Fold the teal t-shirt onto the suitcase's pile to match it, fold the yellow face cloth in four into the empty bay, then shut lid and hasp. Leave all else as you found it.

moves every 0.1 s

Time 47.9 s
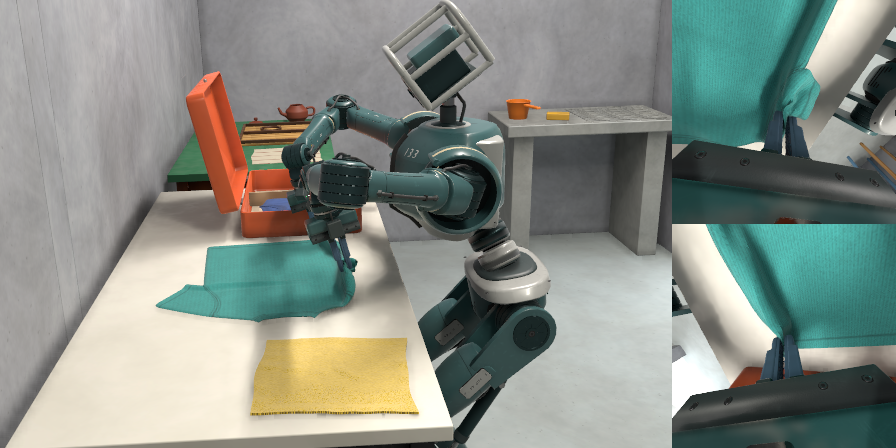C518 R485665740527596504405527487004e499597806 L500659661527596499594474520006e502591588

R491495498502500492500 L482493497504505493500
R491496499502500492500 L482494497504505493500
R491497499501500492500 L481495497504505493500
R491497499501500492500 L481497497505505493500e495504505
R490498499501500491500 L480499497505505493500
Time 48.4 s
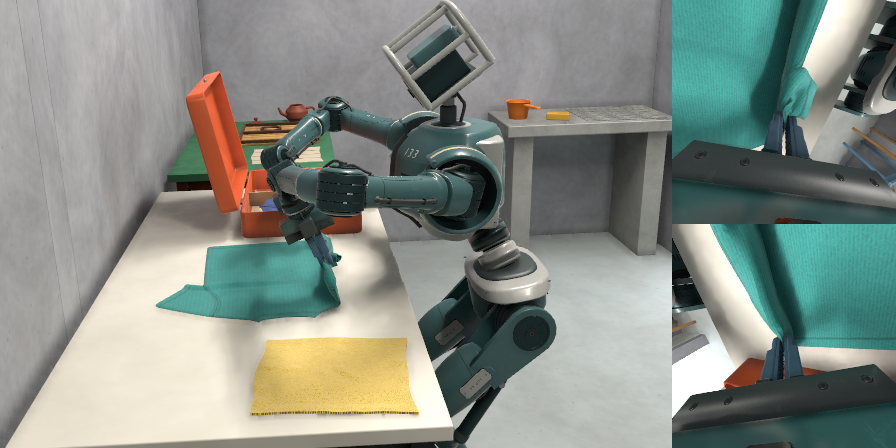C518 R480663740542591506410542488004e494597800 L490656660540591504591459508006e500595589

R490500499501500491500 L480501497504505493500
R491501499501500492500e490502487 L481503497504505493500
R491501498501500492500e490501486 L482504498505505493500
R491502498502500492500 L482507497505505493500
R491504499502500493500 L482509497504504494500
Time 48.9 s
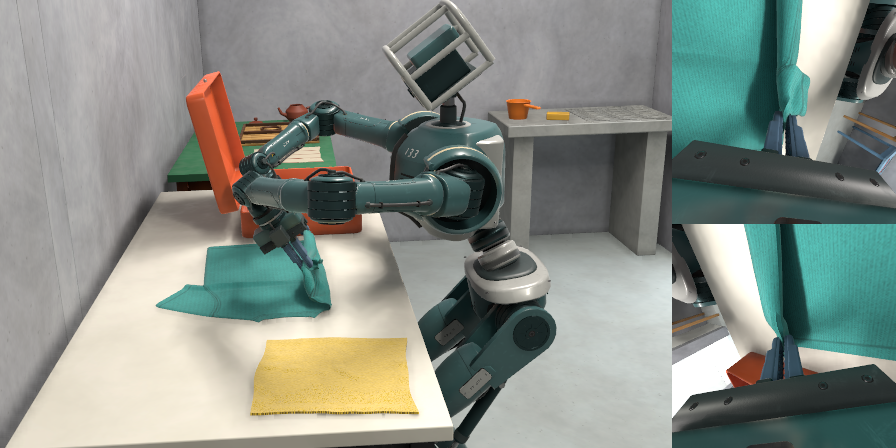C518 R474663739556583508418556489004e488599793 L479658658554584507584447495006e495600594

R492506499501500494500 L484512498503503495500
R494507499500500496500 L486514498502502497500
R495508499 L489516498
R496507500 L493516499500501500500
R498506500 L497513499
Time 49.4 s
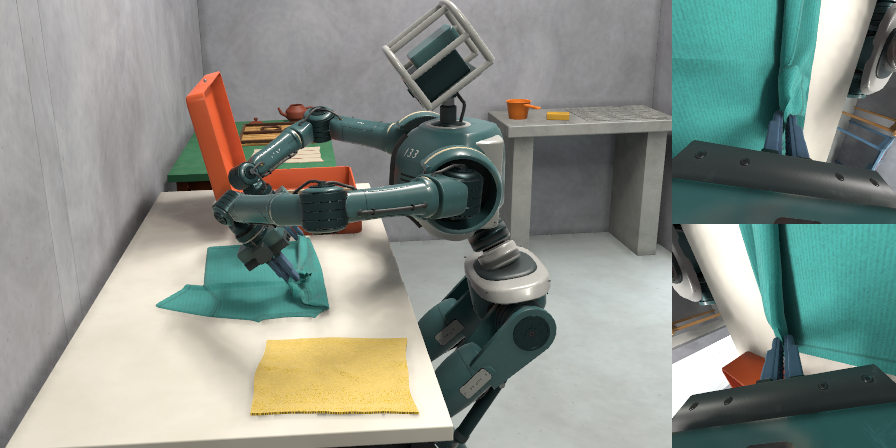C518 R471667739561579508422562489004e485602789 L472665657558581508581442490006e492606599

R499506500 L498510500
L499506500
hold
hold
hold
R500500500500500503504 L499500500499499503500
